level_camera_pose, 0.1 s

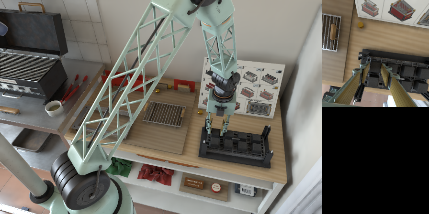R 229 970 752, 0 100 0, 97 0 -23, 47. Base. Camera 1054, -4 72 69, 100 5 0
R557743438500600500597500477047 B500500500

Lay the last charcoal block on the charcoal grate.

R557743438500600500597500477049
